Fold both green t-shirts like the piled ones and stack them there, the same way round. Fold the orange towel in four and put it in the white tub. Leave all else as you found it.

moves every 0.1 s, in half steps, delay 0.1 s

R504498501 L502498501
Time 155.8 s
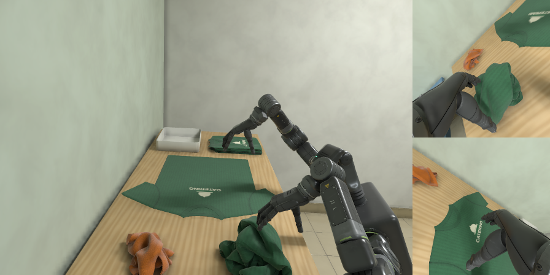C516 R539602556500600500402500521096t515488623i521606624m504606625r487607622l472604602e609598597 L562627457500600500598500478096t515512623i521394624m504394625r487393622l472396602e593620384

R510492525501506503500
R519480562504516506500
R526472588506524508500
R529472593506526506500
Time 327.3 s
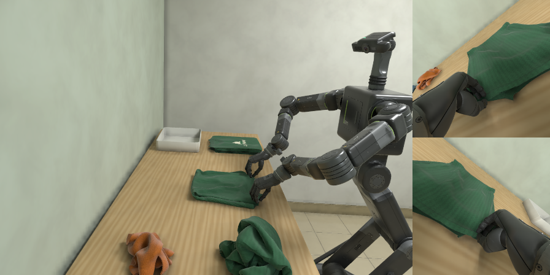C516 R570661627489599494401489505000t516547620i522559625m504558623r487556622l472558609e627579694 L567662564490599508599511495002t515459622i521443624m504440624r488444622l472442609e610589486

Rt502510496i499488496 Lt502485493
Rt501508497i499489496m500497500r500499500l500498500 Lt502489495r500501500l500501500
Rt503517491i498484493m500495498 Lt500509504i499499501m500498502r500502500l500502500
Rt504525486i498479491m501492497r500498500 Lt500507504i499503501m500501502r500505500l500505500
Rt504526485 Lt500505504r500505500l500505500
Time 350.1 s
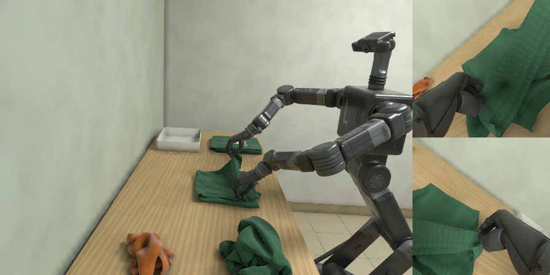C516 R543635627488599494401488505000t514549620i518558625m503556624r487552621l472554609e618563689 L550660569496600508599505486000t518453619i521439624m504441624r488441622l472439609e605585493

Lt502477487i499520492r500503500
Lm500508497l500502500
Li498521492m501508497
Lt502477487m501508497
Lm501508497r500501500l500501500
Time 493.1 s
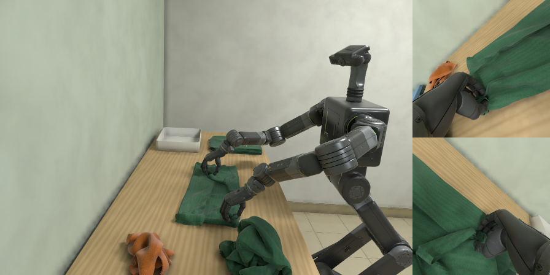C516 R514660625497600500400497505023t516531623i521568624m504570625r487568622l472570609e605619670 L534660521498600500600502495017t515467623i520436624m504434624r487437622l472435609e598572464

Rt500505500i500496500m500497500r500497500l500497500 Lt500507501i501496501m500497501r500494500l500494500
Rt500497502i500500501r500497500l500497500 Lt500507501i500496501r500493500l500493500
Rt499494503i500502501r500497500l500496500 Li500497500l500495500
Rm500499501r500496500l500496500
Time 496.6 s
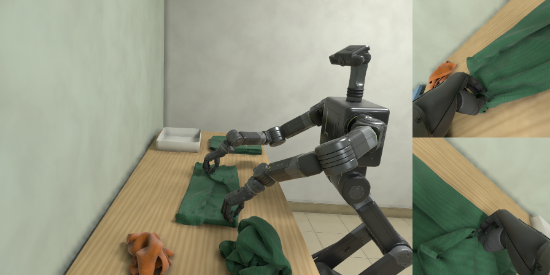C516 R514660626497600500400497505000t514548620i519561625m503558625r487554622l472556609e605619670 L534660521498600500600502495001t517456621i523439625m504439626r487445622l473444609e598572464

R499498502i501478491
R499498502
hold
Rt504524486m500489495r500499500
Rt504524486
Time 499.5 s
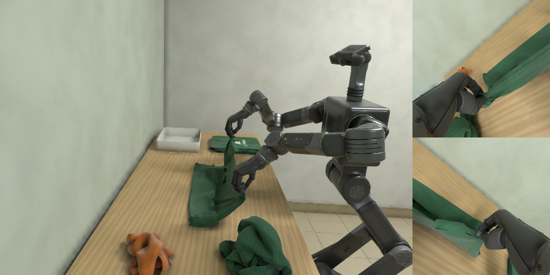C516 R541610634497600500400497505000t510557617i520550623m503563628r487551622l472553609e606604687 L541627517498600500600502495000t515455622i516439625m504440626r487447621l473445609e612559454

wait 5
R515464501 L513472500501500503500
R527430503499500502500e485456512 L521448501501500504500
R535410502501500504500e485430524 L528436499501500504500
R535414504501500504500e490420528 L528438499499500504500
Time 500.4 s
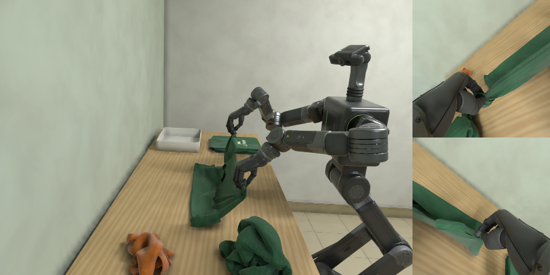C516 R544603634497600500400497505000t510557617i520550623m503563628r487551622l472553609e605600688 L543622517496600501600504495000t515455622i516439625m504440626r487447621l473445609e615558453

R533416503501500504500e495418526 L527438501499500504500
R531416502501500504500e498418523 L525438500501500504500
R531416502501500504500e502416520 L523440500501500504500
R533414503e505416517 L526440498
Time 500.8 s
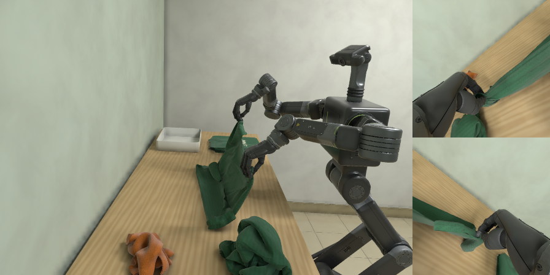C516 R550587634493600501400493505000t510557617i520550623m503563628r487551622l472553609e604583693 L547611517493600500600507495000t515455622i516439625m504440626r487447621l473445609e621557450

R533412503499500502500e513410517 L526432498499500502500
R530412504e520404515 L525422500
R532412505e526406511 L523420502e509488499
R532410505e529408508 L523418502e510478501
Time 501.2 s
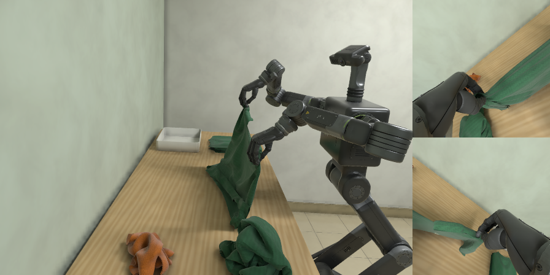C516 R557568634491600501401491505000t510557617i520550623m503563628r487551622l472553609e606564697 L553596517491600500599509495000t515455622i516439625m504440626r487447621l473445609e625554449

R533410503e533410503 L523420500e512472502
R529414502e536416500 L522422499e509472503
R518446502e525450500 L513452498e504484501
R508480503 L504482499
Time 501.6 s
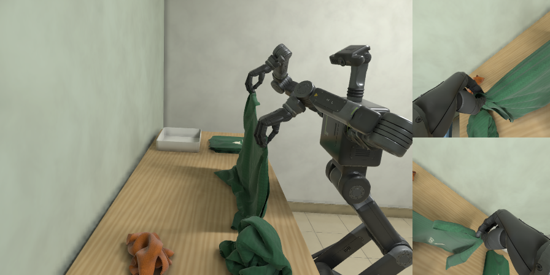C516 R563549635491600501401491505000t510557617i520550623m503563628r487551622l472553609e613545697 L558579517491600501599509495000t515455622i516439625m504440626r487447621l473445609e627550449

hold
hold
hold
hold
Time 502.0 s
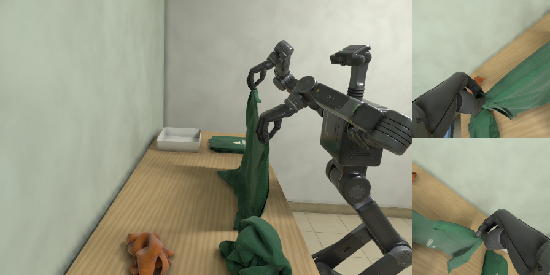C516 R564547635491600501401491505000t510557617i520550623m503563628r487551622l472553609e614543697 L558577517491600500600509495000t515455622i516439625m504440626r487447621l473445609e627549449

hold
B498500500
B490500500
B478500500
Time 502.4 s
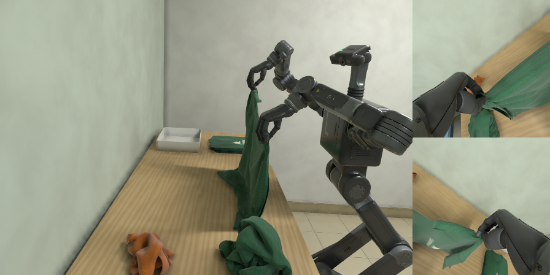C516 R564547635491600501401491505000t510557617i520550623m503563628r487551622l472553609e614543697 L558577517491600500600509495000t515455622i516439625m504440626r487447621l473445609e628549449

B466500501
B457500501
B449500501
B443499501
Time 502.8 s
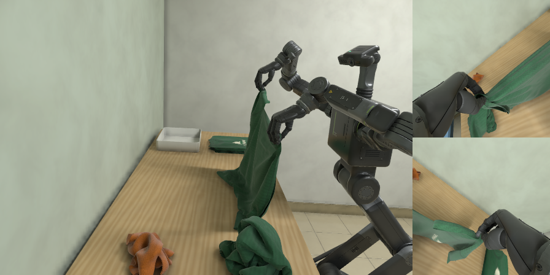C516 R577547634491600501400491505000t510557617i520550623m503563628r487551622l472553609e627542697 L571577516491600500600509495000t515455622i516439625m504440626r487447621l473445609e642549448

B442499501
B444500501
R495500502 B446500501
B452500501
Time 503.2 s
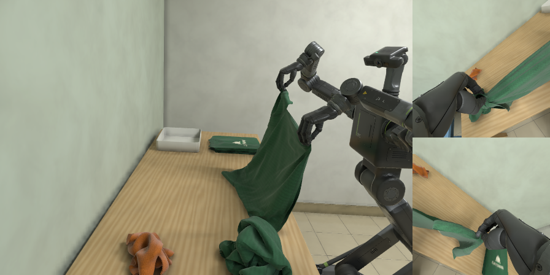C516 R600547633491600501401491504000t510557617i520550623m503563628r487551622l472553609e652543695 L594577514491600500599509495000t515455622i516439625m504440626r487447621l473445609e667549447

B460500501
B470500500
B481500500
hold
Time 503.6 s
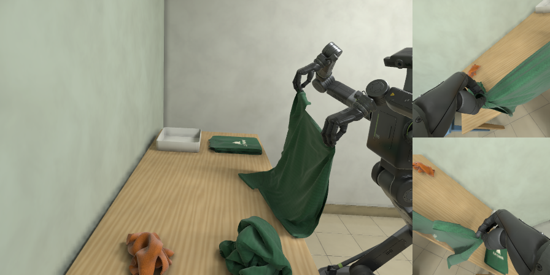C516 R622547631491600501401491504000t510557617i520550623m503563628r487551622l472553609e670543694 L616577513491600501599509496000t515455622i516439625m504440626r487447621l473445609e685549446

hold
hold
hold
hold
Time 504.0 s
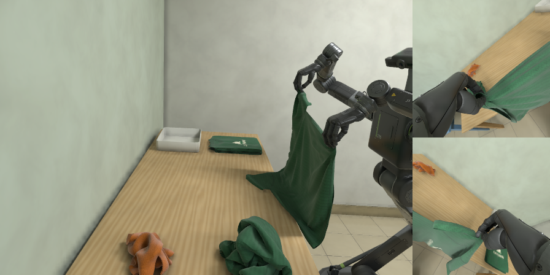C516 R621548631492600501400492504000t510557617i520550623m503563628r487551622l472553609e671543694 L616577513492600500600508496000t515455622i516439625m504440626r487447621l473445609e686549446

hold
hold
hold
hold
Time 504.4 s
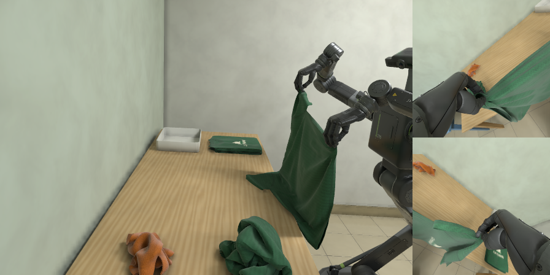C516 R622547631491600501400491504000t510557617i520550623m503563628r487551622l472553609e671543694 L617577513491600500600509496000t515455622i516439625m504440626r487447621l473445609e687549446

hold
hold
hold
hold
